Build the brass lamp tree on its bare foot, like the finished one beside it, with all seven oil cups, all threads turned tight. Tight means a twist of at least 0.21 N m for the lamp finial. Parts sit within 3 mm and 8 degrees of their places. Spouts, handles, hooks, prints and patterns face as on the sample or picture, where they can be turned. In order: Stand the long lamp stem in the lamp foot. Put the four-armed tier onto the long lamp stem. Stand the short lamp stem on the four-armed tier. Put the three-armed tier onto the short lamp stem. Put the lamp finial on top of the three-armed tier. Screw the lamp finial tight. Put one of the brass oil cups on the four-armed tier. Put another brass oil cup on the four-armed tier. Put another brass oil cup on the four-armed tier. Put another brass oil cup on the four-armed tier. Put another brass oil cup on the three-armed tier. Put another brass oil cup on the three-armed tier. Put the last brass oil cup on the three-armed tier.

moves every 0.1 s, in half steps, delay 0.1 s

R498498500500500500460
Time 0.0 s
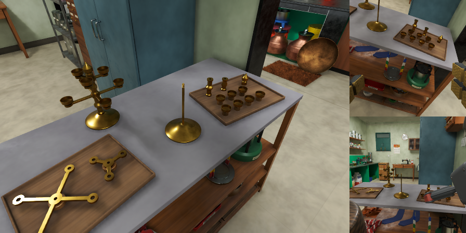C539 R645569330440545566561472574132e631452264

R490500508500500500460
R478504523498500500460
R462508542496502499500
R447512562494502499500
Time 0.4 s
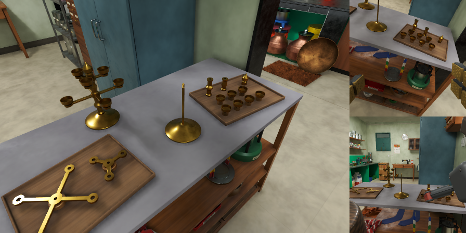C539 R641571335440546566561473574126e629452267

R436514576492502499460
R431516583492504499460
R429518583492504497460
R429518583492504499460
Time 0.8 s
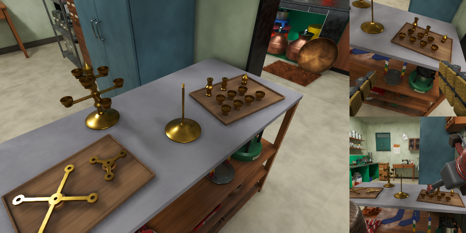C539 R627575352442551563562477575091e622451276

R429516581494504499460
R431516581494504499468
R431516581494504499500
R431516583492504499500
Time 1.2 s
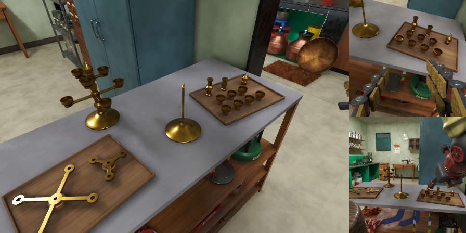C539 R614579368443554562563481575059e617452284

R431516583492504499500
R433516582494504499500
R431516581494504499500
R431516581494504499500
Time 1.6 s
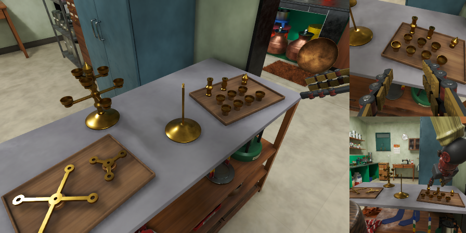C539 R597584389445559559565486575050e608456297

R431516581494504499500
R433514582494502499500
R433514584494502499500
R431516583494504501500
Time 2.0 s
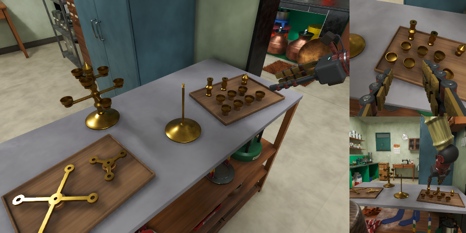C539 R582589407446563556566490575050e601460309

R431514583494504501500
R431514581494504499500
R433514582494504499500
R431514581492504499500
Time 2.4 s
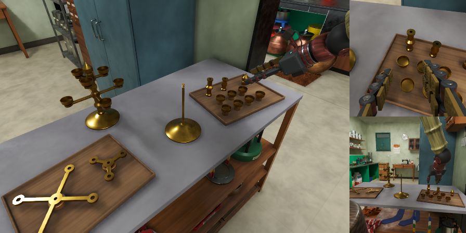C539 R567593425448567553567494574050e593467321

R431514583494504499500
R433514584494504499500
R435516580494504499500
R436514578494502499500
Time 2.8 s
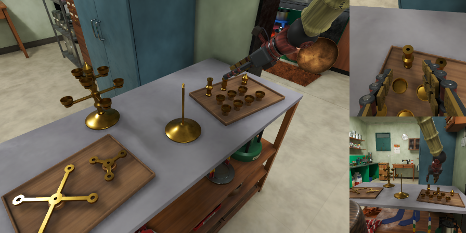C539 R553598443449570550569498573050e585476333

R446510566496502499500
R461504548498502500500
R479498525500502500500
R493496507
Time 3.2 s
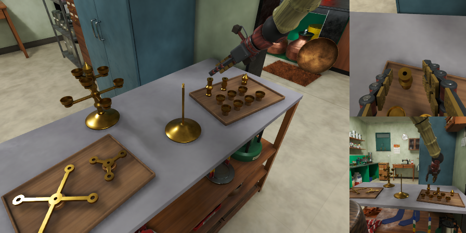C539 R544600454450572548569500572050e580483340

R500494498
hold
hold
hold
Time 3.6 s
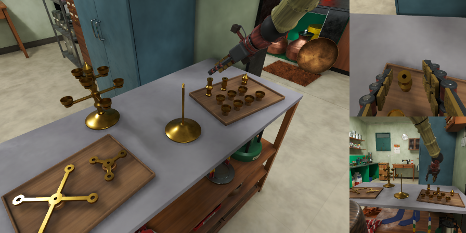C539 R544600454450572548570500572050e580483340

hold
R501494496
hold
hold
R499496496
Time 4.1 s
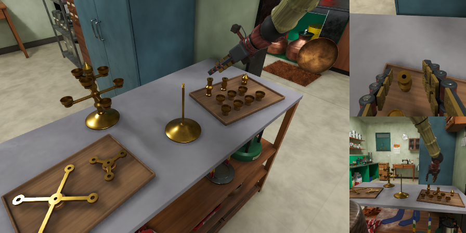C539 R544600455450572548570500572050e580483340

hold
R499498496
R496512497
R492532499
R486556500
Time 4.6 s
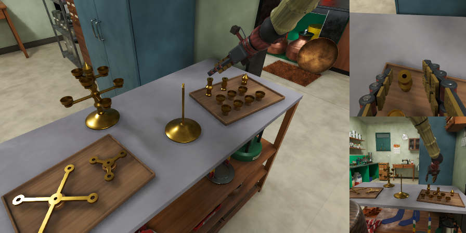C539 R543604455450572548569500572050e579485341

R484566501
R484566499
R488552500
R492540499
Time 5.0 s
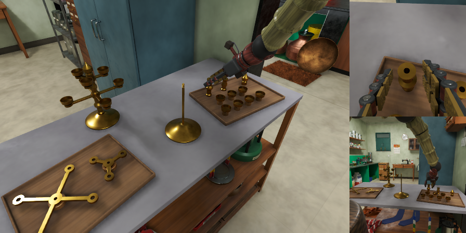C539 R539618456450572548569500572050e577495345

R496530499500502500460
R498514500500502500460
R500502498500500500460
R501496496
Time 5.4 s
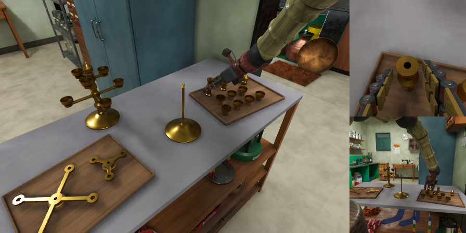C539 R539623456450572548570500572044e577499347

R501496496500500500460
R501496496500500500463
hold
hold
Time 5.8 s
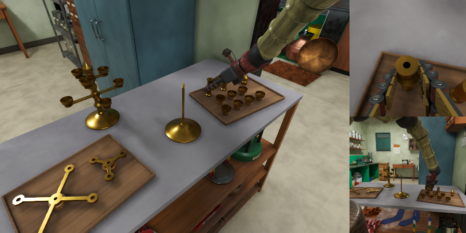C539 R539623456450572548570500572031e577499347

hold
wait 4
R501478494
R499456494
R495428491
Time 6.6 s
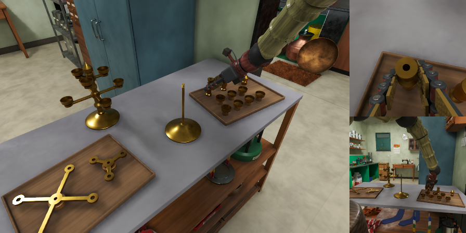C539 R539619456450572548570501572030e577496345

R491412484
R476414461500496500500
R458424438500494500500
R448430424500492500500
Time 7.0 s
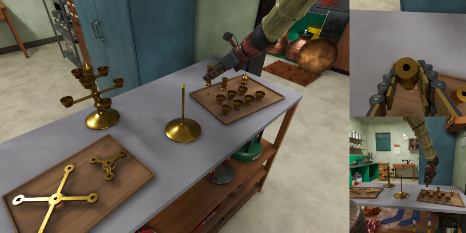C539 R536604450450572548569500573030e576485340

R447430422500492500500
R449430422500492502500
R448430424500492502500
R448430424498490500500
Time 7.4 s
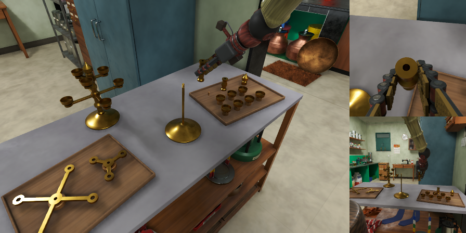C539 R524588432447572546565500576030e571466325

R447430422498490500500
R449430422500492500500
R449432422500492502500
R448438424498492502500
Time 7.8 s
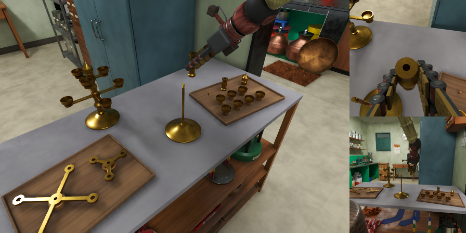C539 R513574416445572542561499580030e567454310

R451450429498492500500
R460476440500494500500
R471498456500494502500
R486506475
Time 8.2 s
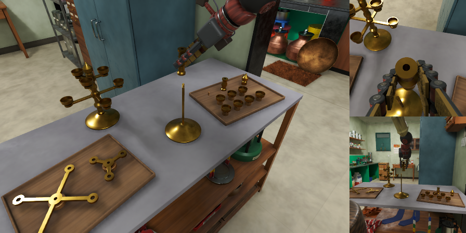C539 R504569404443572540557500582030e565449302

hold
R501496496500500500500
hold
hold
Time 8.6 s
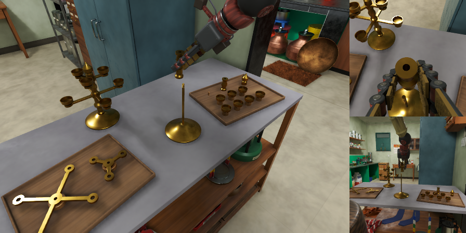C539 R504569403443572539557500582030e565449302

R507498483496500497500
R513502472495500495500
R515504474495500495500
R510508479495500495500
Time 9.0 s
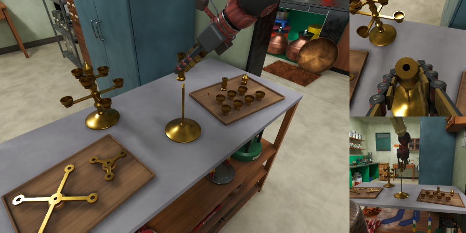C539 R506570400444574537557501582030e566447300

R504510489
R501510494
R501506496
hold
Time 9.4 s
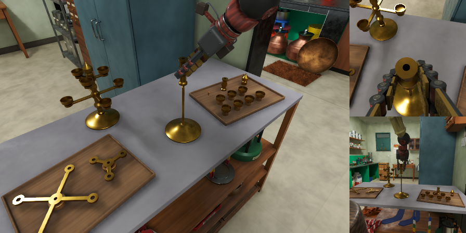C539 R506573398446576536557502582030e565447301

hold
hold
R500502498
R501510496
R503514496
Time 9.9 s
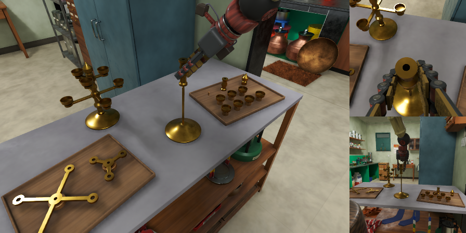C539 R506574398446576536557502582030e565448301

R501510496
hold
R501500496
hold
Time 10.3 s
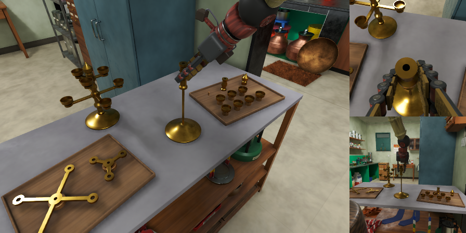C539 R507577398446576536557502582030e565449302

hold
R501512496
R501530496
R501548496
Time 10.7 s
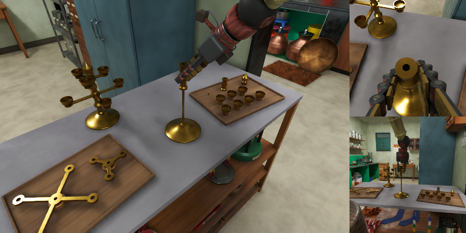C539 R507579398446576536557501582030e564451304

R501556496
R501560496
R501562496
R501562496
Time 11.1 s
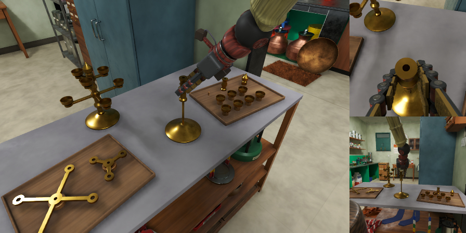C539 R507592398446576536557502582030e563459310

R501562496
R501562496
R501560496
R499550496
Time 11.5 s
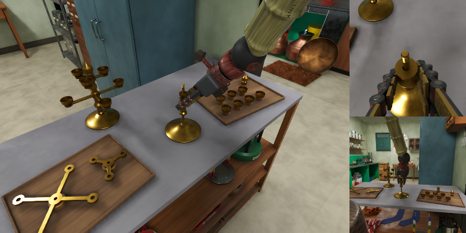C539 R507607398446576536557502582030e561469316

R499538494
R501528496
R501520496
hold
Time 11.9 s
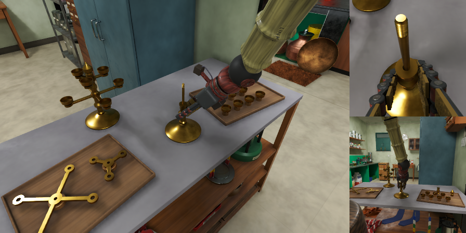C539 R507615398446576536557502582030e560475318

hold
hold
R499496496500500500519
hold
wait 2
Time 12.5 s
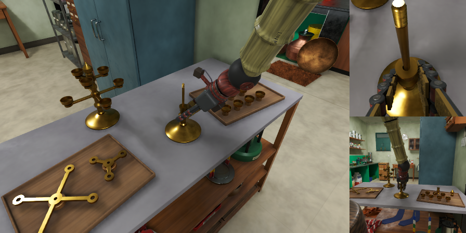C539 R507616398446576536557502582030e560475318

hold
hold
hold
hold
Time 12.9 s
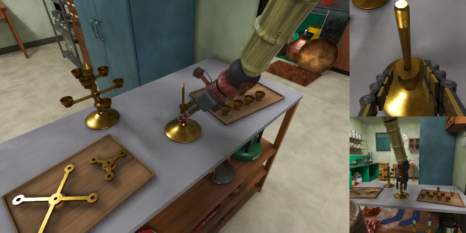C539 R506616398446576536557502582049e560475319

hold
hold
R512482490
R523466482500498500480
R535450463
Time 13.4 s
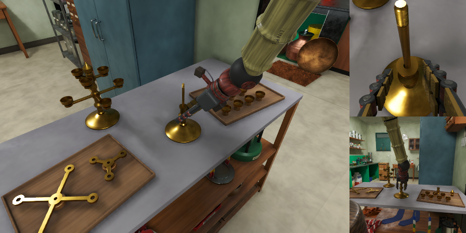C539 R509613397446576536556502583049e562472316

R542448442500496498500
R528464418499490496500
R503486401499484496500
R461502406499482496500
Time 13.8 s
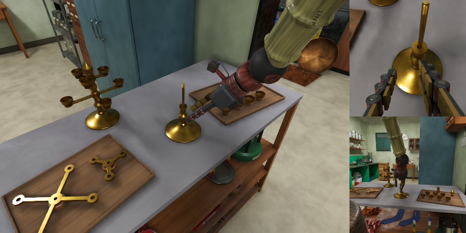C539 R514606381445577533551500586030e566463306

R429506419497482495500
R411504426497482495500
R409504427499482496500
R413502428499482496500
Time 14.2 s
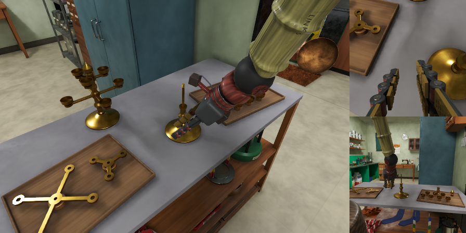C539 R500607367444579525541500591029e560462301

R413500430498482498500
R410500436498482498500
R407502439498482498500
R407504441498482498500
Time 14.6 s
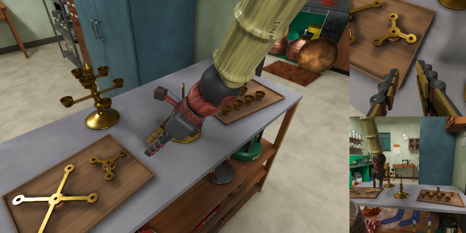C539 R478608351444581517528499596029e547462295

R406504443498484498500
R404502447498484498500
R403500449498482498500
R403502453498482498500
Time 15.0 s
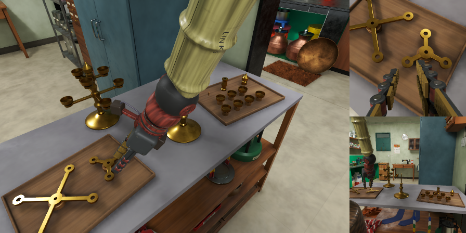C539 R456610339445583509516499599029e534463293

R402502455498484498500
R406502457498484498500
R413500461498484498500
R434498470500488500500
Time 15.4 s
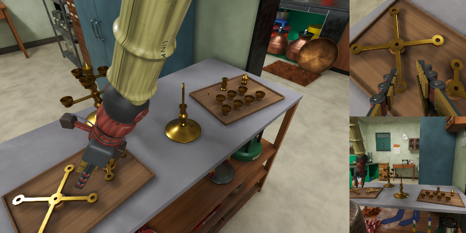C539 R436611330447585502504500600029e520466292

R455496480500492500500
R482496489
R496496497
hold
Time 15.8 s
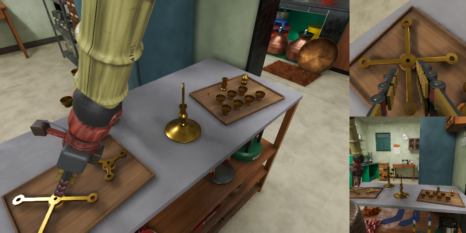C539 R429611327448585500500500600029e516467292

hold
hold
hold
R504496501
R506496503
